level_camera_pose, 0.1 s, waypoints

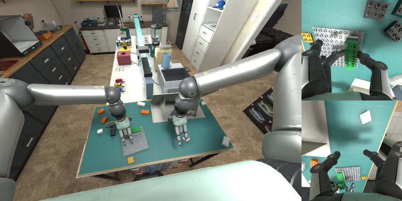R 144 563 276, 1 100 0, 30 0 -96, 59, tips 0 -39 145, 23 101 131, 0 38 146, -23 102 129. L -159 626 278, 3 100 -8, -31 8 95, 24, tips 0 20 142, 23 -78 145, 0 -22 145, -23 -78 145. Base. Camera 698, 0 76 65, 100 0 0
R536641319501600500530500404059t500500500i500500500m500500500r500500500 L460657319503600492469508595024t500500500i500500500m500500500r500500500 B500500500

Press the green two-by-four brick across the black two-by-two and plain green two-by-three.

R536641320501600499530499405060t500499500i500502498 L460659319503600491469509595010t500479492m500536483 B501500500
